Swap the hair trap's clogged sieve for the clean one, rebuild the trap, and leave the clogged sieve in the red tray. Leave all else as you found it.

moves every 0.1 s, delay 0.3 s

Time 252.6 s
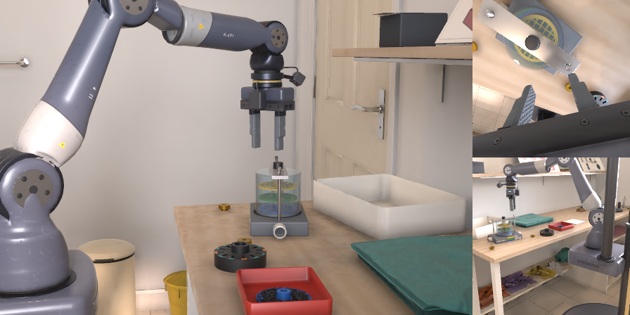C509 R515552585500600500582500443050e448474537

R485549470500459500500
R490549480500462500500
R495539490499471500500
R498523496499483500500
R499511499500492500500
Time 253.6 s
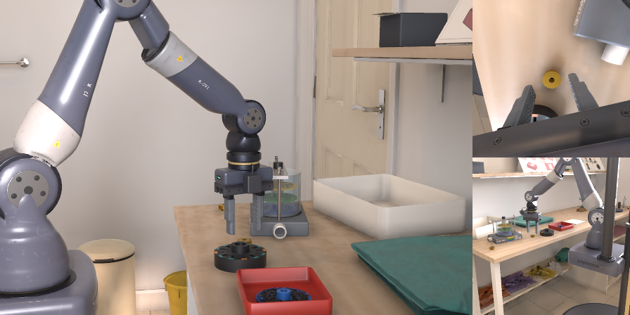C509 R503589561500600500588500548050e449473531

R500499500
hold
R500500500
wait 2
R500506499500500499494
R500513499
R499516499
R499515499
R500508499
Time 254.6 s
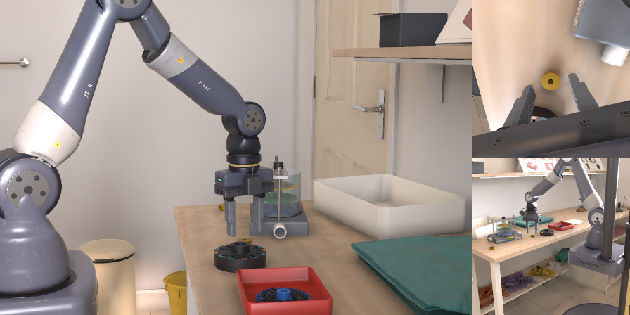C509 R503591561500600500588500547046e449473532

hold
hold
hold
R499500500500500500478
hold
hold
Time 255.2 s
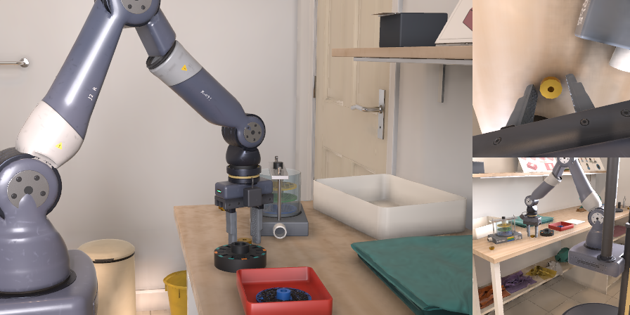C509 R503596561500600500588500547044e452475533

R500499499
hold
hold
R500499499500500500490
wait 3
R499494499500498500500
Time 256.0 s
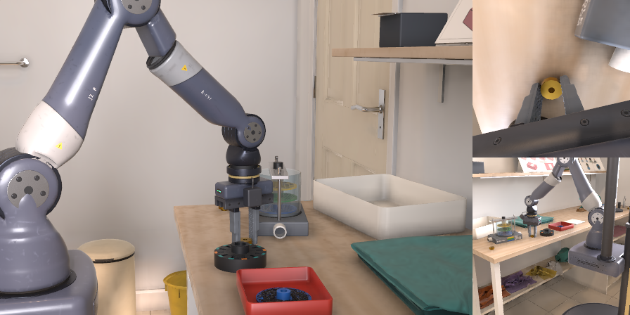C509 R504596561500600500588500547028e452476533

R499487499500495500500
R499478500500490500500
R500472500500485500500
R500470500500482500500
R501469501500482500500
R503470503500481500500
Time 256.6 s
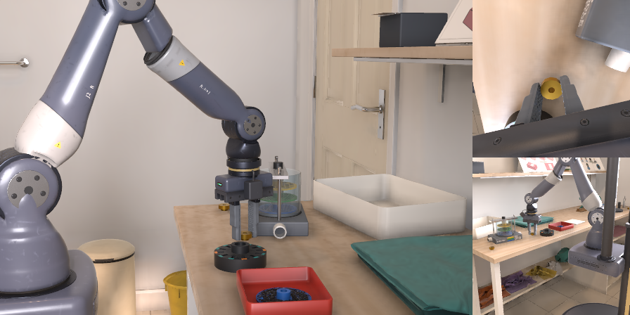C509 R503591561500600500584500554028e449474532

R505472505500481500500
R507474508500482500500
R510475511500482500500
R512477514500481500500
R514479515500481500500
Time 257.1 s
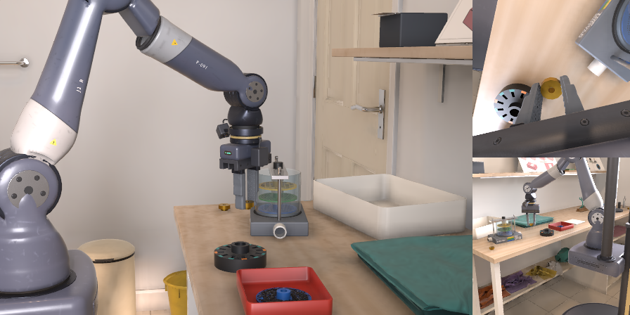C509 R505575563500600500560500580028e443470528

R515479517500481500500
R515479517500481500500
R515480517500482500500
R515480517500482500500
R515480517500482500500
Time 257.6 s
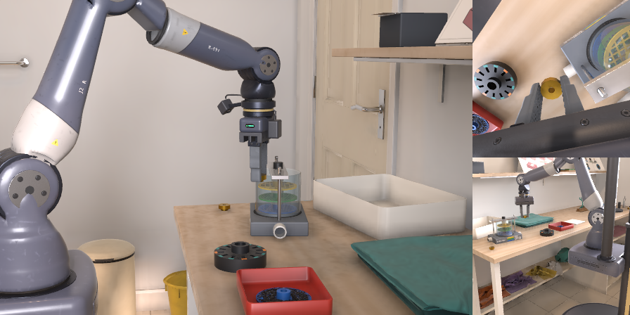C509 R512563571500600500529500596028e445471531

R515482516500482500500
R511491513500483500500
R507502508501484500500
R503509503501489499500
R501511500500494499500
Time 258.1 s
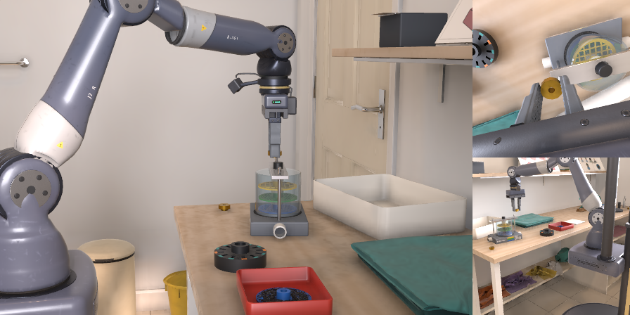C509 R520552580500600500494500600028e451475536

R499507499500497500500
hold
hold
hold
R499500499
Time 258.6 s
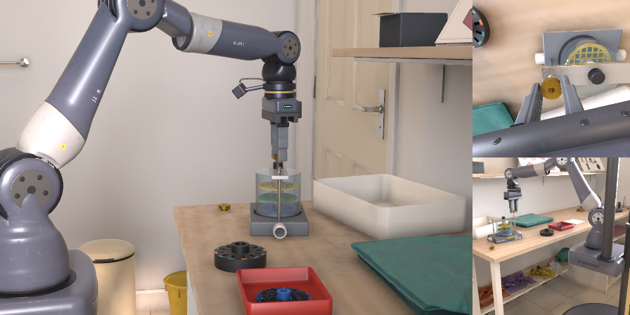C509 R522556583500600500476500597028e453478538

R500503499
R500505499
R499505499
R499504499
R499504499
R499505499
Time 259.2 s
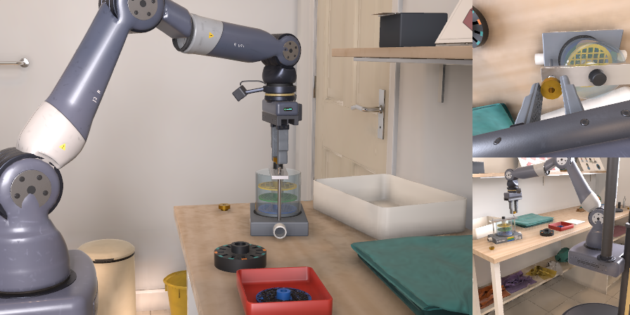C509 R522557583500600500476500597028e453478538

R500505499
R500504499
R499504499
R499504499
hold
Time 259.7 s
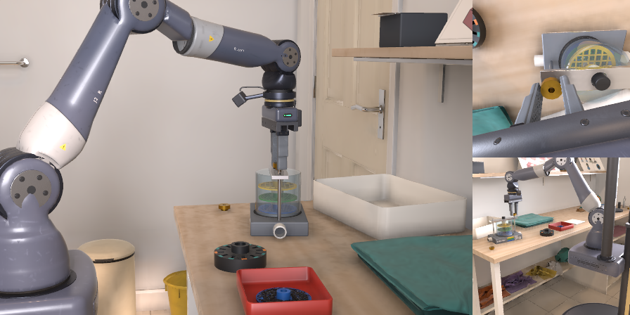C509 R522561583500600500476500597028e454478539

hold
R499501499500524500500
R499501499500548500500
R499501499500558500500
R499501499501559500500
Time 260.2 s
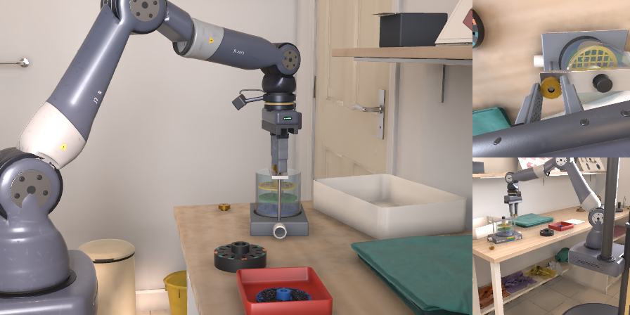C509 R522562583500600500476500597028e454478539

R499501499501558500500
R499501499501559500500
R499501499501559500500
R499501498501558500500
R499501498500558500500
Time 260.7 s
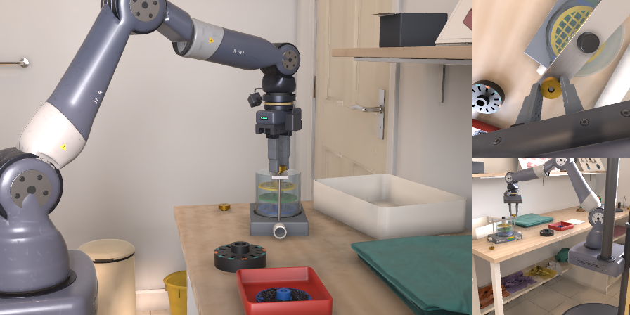C509 R522562583500600500568500573028e454478539

R499501498500558501500
R499501498501559501500
R499501499501559500500
R499501499500559500500
R499501499500559501500
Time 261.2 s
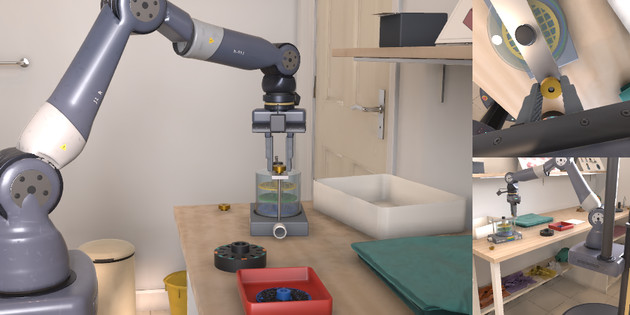C509 R523562583500600500597500475028e454478539

R498501499501558501500
R499501499501558500500
R499501499501558500500
R499501499501559500500
R499501499501559500500
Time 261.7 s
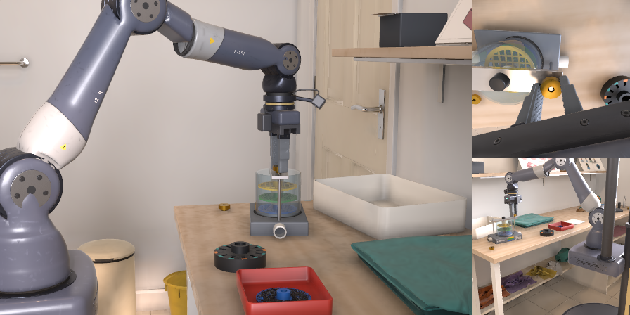C509 R523562583500600500523500403027e454479539

R499501499501559500500
R499501499501558499500
R499501499501559499500
R499501499501558499500
R499501499501558500500
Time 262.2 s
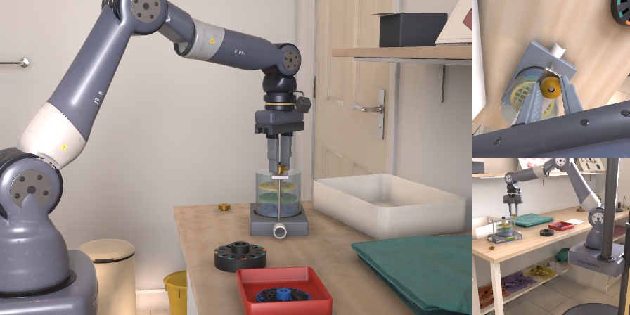C509 R522562583500600499425499434027e454479539

R499501499501559500500
R499501499501555500500
R499501499501534500500
hold
R499501499500503500500
